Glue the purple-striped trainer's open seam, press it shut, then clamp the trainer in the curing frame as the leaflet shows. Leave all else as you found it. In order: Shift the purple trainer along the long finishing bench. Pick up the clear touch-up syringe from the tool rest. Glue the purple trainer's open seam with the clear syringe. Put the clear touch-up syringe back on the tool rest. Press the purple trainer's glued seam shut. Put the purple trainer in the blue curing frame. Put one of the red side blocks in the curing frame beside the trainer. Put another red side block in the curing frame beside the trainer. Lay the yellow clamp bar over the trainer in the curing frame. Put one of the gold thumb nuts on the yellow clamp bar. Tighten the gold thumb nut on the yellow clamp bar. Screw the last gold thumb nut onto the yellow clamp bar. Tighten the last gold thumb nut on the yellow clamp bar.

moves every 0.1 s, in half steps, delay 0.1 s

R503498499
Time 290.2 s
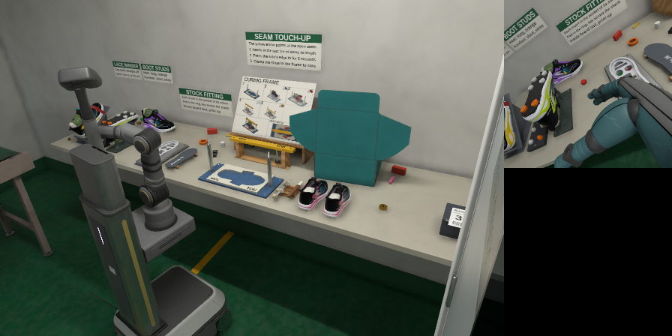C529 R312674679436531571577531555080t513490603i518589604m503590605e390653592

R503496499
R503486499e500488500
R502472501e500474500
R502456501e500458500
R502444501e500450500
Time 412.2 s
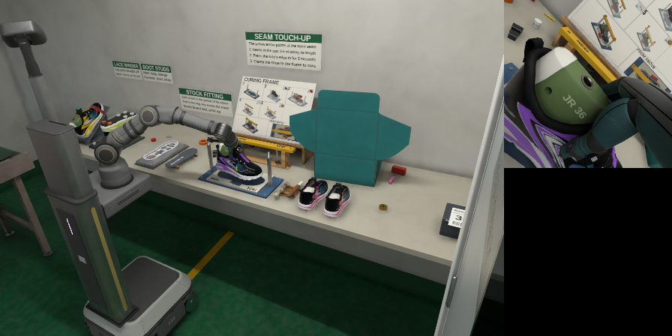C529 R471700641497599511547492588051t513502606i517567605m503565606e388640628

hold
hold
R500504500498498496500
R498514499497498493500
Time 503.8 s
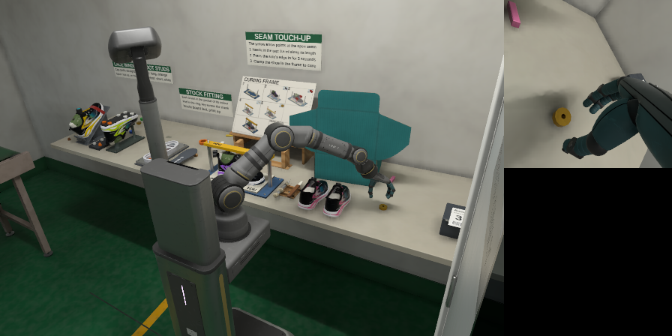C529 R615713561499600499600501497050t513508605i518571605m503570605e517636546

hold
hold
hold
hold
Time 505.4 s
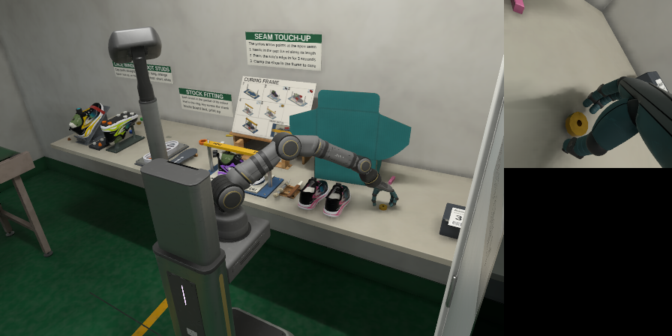C529 R620725564499600499600501497050t513508605i518571605m503570605e523646548

R500518500
hold
R500502500
hold
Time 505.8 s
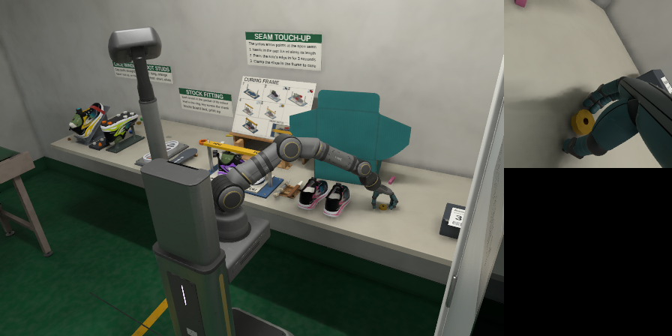C529 R620728564499600499600501497050t513508605i518571605m503570605e524648548

hold
Rt500505500i500495500m500495500
hold
Ri500495500m500495500
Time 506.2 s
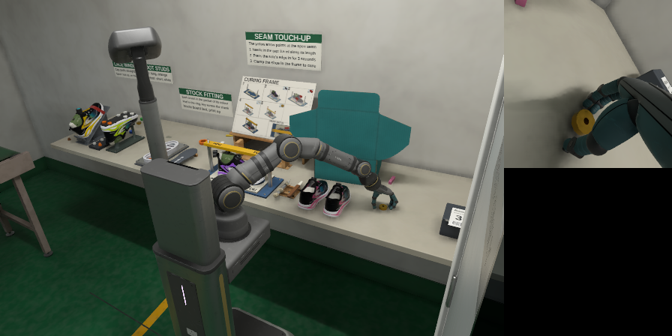C529 R620728564499600499600501497046t513509605i518569605m503568605e524648548

Rt499504500i500495500m500495500
Rt499504500i500495500m500495500
Rt500504500i500495500m500495500
Rt500504500i500495500m500495500
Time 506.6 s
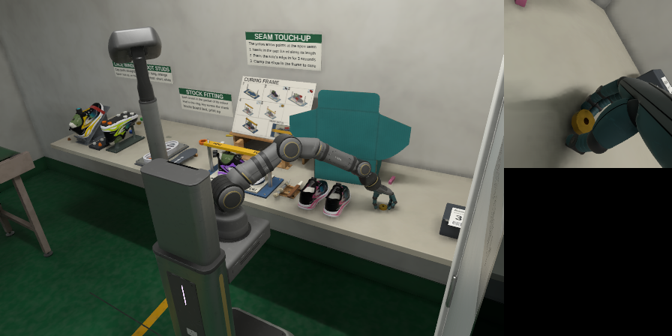C529 R620728564499600499600501497035t513514605i518563605m504562605e524648548

Rt500504500i500495500m500495500
Rt500505500i500495500m500495500
Rt500505500i500495500m500495500
Rt500501500i500494500m500500501
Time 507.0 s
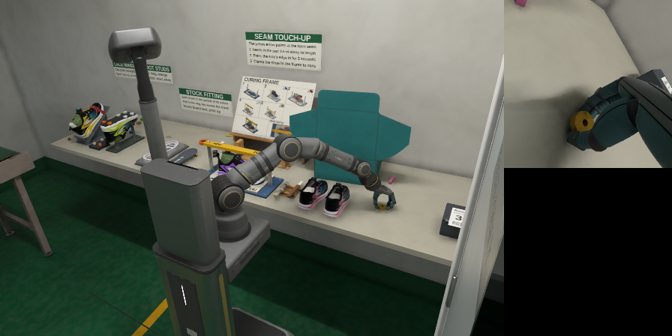C529 R620728564499600499600501497027t513518605i518558605m504557605e524648548

Rt500504499i500498499m500499499
Rt501510498i500496499m500498499
Rt501514497i499494498m500496499
R500492500t501511498i499495499m500497499
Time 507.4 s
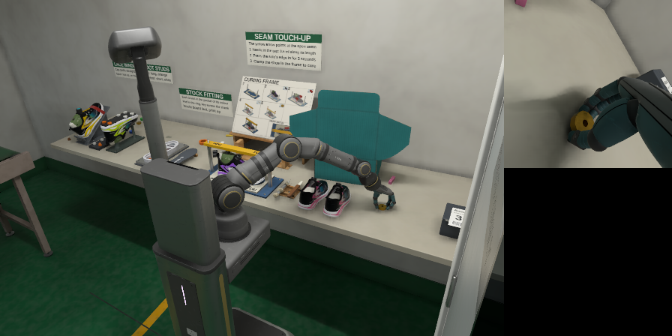C529 R620728564499600499600501497024t513519605i518556605m503557605e524648548

R500478500i499493498m500495499
R500454500t500510498i500493498
R500424500500498500500
R500400500500488500500
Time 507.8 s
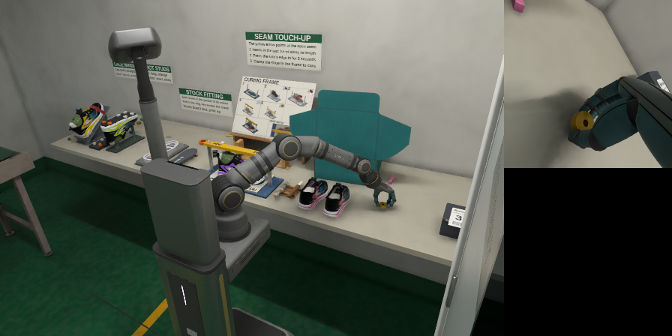C529 R620724564499600499600501497024t513520605i518556605m503556606e523647548

R497384501500474500500t500512497i500493498
R485388504500462500500t500513497i499492498
R464402515500456500500t501515497i499491498m501494498
R438426529500452500500
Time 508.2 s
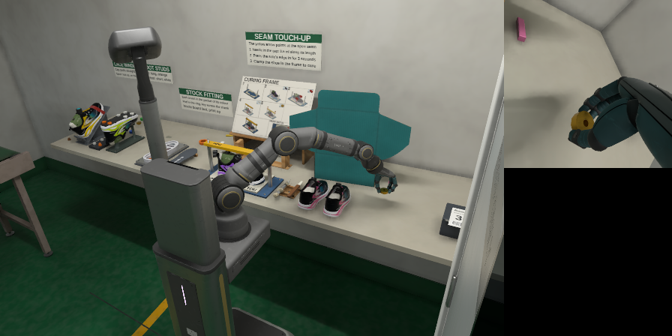C529 R619708564499600499600501508023t513520605i518555605m503556606e521639543

R414446539500452500500
R397462547500452500500t501514496
R389470551500452500500
R386472552500452500500
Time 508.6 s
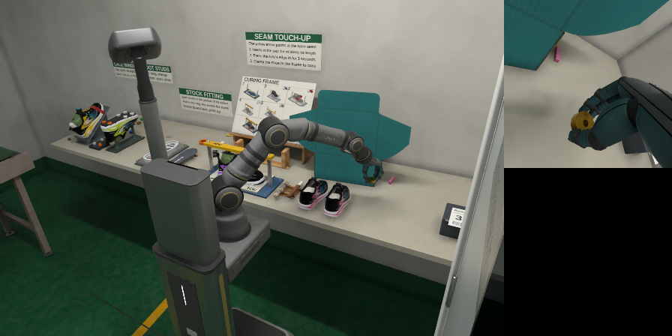C529 R605697570500600499593500537023t513520605i518555606m504556606e512627536

R386474552499452502500
R386474552499452502500
R386474552501452503500
R386472552501452503500
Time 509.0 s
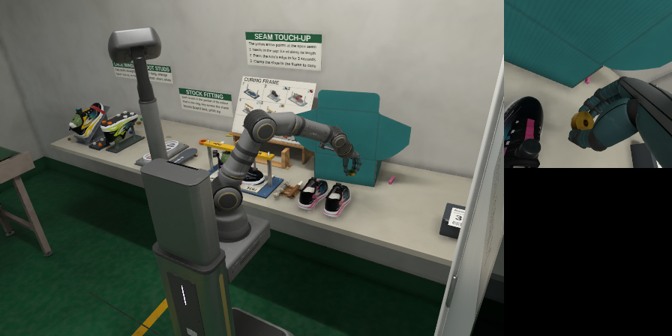C529 R587693579501600499579500561023t513520604i518555606m504556606e502619531

R386472552501452503500
R386472552501452503500
R386474552501452503500
R386474552502454501500
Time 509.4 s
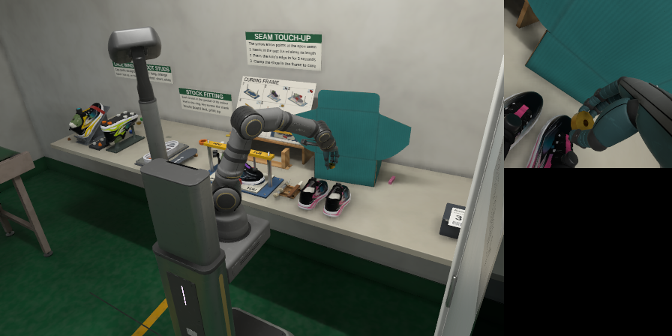C529 R568688587501600499560500580023t513520604i518555606m504556606e492614529

R386474552500454500500
R386474552500452500500
R388472550499452502500
R389472551501452503500
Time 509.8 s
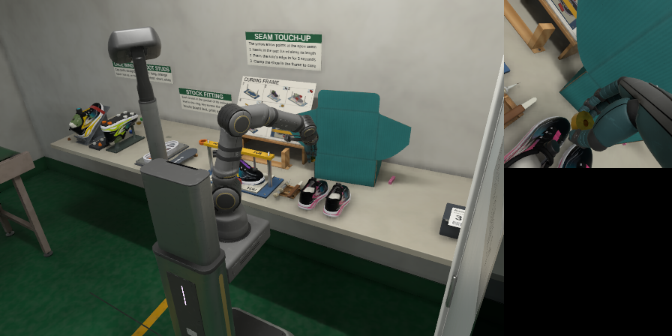C529 R550684596502600499537500593023t513520604i518555606m504556606e482611529

R389472551501452503500
R389474551501454503500
R393474549499454502500
R404476544499458502500
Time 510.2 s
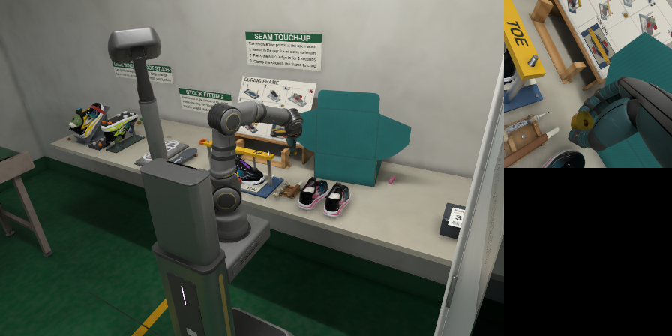C529 R531680604501600499511500599023t513520604i518555606m504556606e475610530

R417478539500464500500
R434484531502472501500
R451486523502480501500
R468492515501486503500
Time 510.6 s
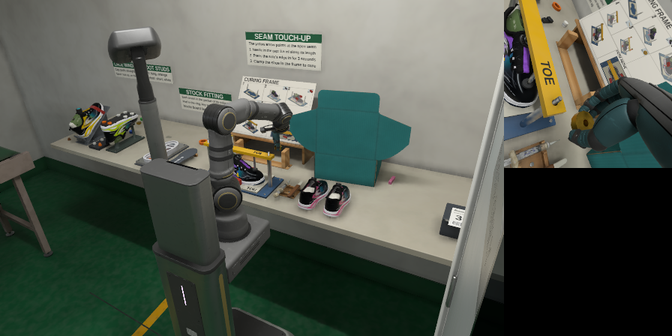C529 R518676611501600500491501600023t513520604i518555606m504556606e471610530

hold
hold
hold
R503498499500500500500
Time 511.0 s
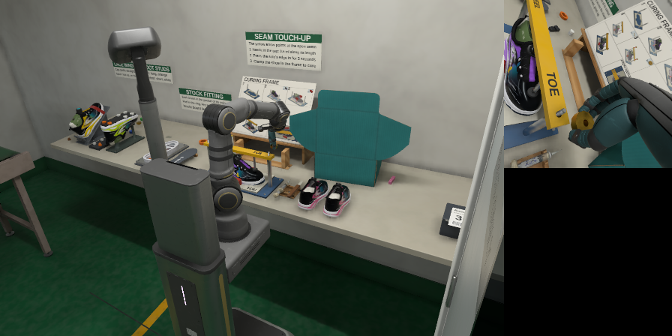C529 R514676612500600500486500599023t513520604i518555606m504556606e471610530

hold
hold
hold
hold
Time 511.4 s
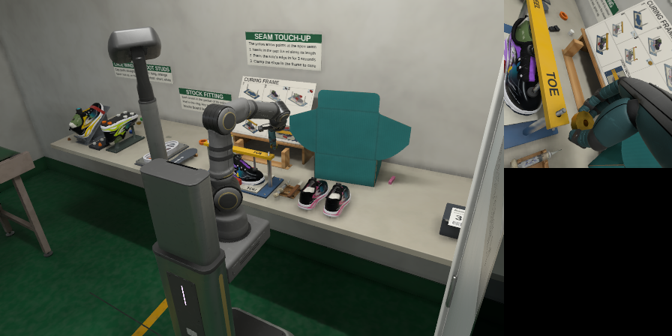C529 R515676612501600500486500599023t513520604i518555606m504556606e471610530

hold
R503500499
hold
hold
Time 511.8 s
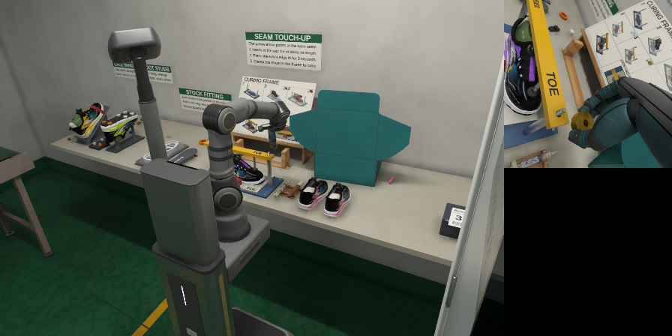C529 R515676612501600500486500599023t513520604i518555606m504556606e471610530

R490504508
R477510513
R466516518
R466518518
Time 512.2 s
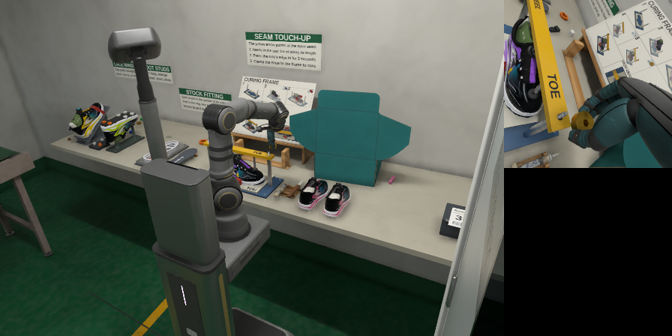C529 R513677613501600500486500599023t513520604i518555606m504556606e471610530

R476520515
R487520508
hold
R500508500
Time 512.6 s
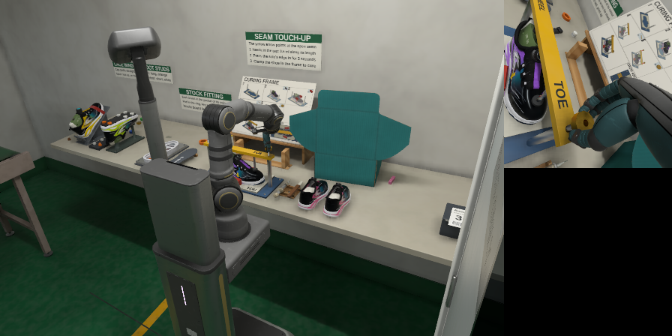C529 R509680615501600500486501599023t513520604i518555606m504556606e470610530

hold
hold
hold
hold
